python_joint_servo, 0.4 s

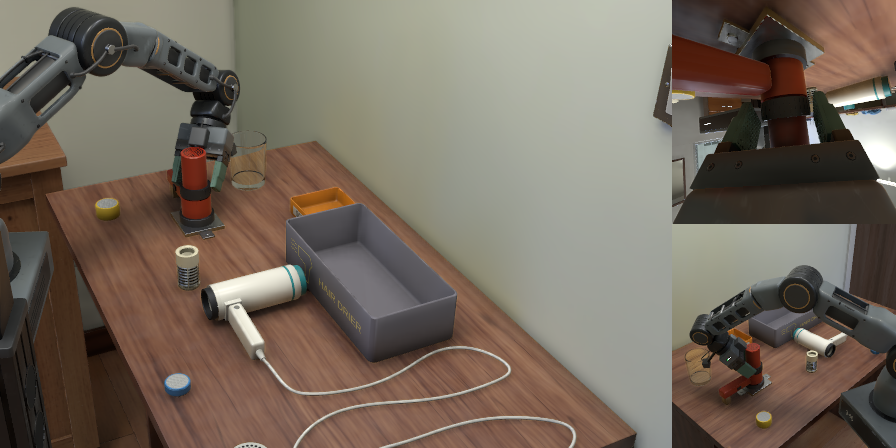R joints 43 58 69 -16 93 -19, 362 -351 83, -63 22 -74, -33 -94 0, 66. Torso joints 522. Base. Camera -1198 -422 919, 85 -11 -51, -11 -99 3
arm.servo_j([0.751, 1.012, 1.200, -0.274, 1.618, -0.328])
arm.gripper.move(0.066)
torso.move(0.522)
base.move(0.000, 0.000, 0.000)

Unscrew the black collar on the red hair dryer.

arm.servo_j([0.941, 1.052, 1.123, 0.141, 1.690, 0.175])
